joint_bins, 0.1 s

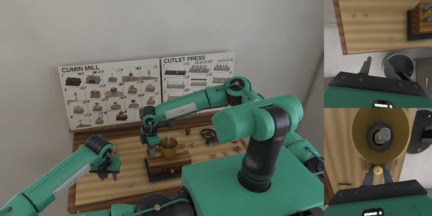R joints 107 -7 -113 78 -68 70 157, 549 156 121, 0 0 -100, -98 -19 0, 27. L joints 98 86 -92 138 -94 81 34, 414 359 164, 24 -8 -97, -30 -95 0, 40. Torso joints 641. Camera -290 343 932, 80 -23 -55, -27 -96 0

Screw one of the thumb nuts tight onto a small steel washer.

128 128 128 128 128 128 128 54 128 128 128 128 128 128 128 92 128
